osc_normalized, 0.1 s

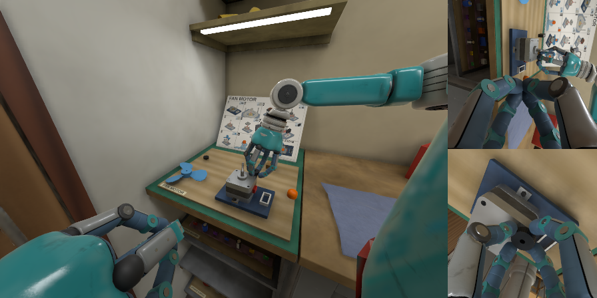R 347 -386 994, 13 25 -96, -98 -9 -16, 22, tips 0 -17 124, 19 0 124, 0 19 124, -18 0 124. L 265 -92 1077, 46 -76 -46, 74 4 67, 3, tips 0 8 122, 7 0 122, 0 -8 123, -7 0 122. Base. Head -44 24. Camera 142 -64 1228, 66 -63 -41, -69 -72 0

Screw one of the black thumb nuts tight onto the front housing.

[0.004, 0.002, -0.004, 0.048, 0.085, -0.329, 0.88, 0.000, 0.030, -0.003, -0.033, 0.000, -0.010, 0.000, -0.027, -0.009, -0.003, 0.000, -0.010, 0.000, 0.000, 0.000, 0.000, 0.000, 0.000, 1.00, 0.000, 0.000, 0.000, 0.000, 0.000, 0.000, 0.000, 0.000, 0.000, 0.000, 0.000, 0.000, 0.000, 0.000, 0.000, 0.000, 0.000]
